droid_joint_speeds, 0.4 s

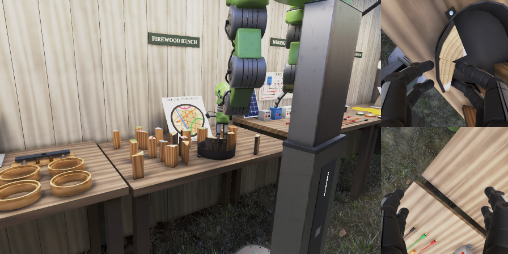R joints 62 -14 76 51 119 149 21, 276 -569 252, 0 0 -100, 81 58 0, 126, tips 18 -74 147, 18 74 147, -18 74 147, -18 -74 147. L joints -41 -21 56 64 138 121 -46, 368 -49 115, 2 -1 -100, 70 -71 2, 34, tips 19 25 146, 18 -25 146, -18 -25 146, -18 25 147. Torso joints 801. Base. Camera -432 888 484, 72 -65 -25, -66 -75 2

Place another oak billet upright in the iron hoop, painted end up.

[0.00, 0.00, 0.00, 0.00, 0.00, 0.00, 0.00, 0.00, 0.000, 0.000, 0.000, 0.000, 0.000, 0.000, 0.000, 0.000, 0.000, 0.000, 0.000, 0.000, 0.04, -0.09, 0.34, 0.01, -0.29, 0.45, -0.17, 0.62, 0.000, 0.019, 0.000, 0.000, -0.018, 0.000, 0.000, -0.017, 0.000, 0.000, 0.017, 0.000, 0.000, 0.000, 0.000, 0.000]
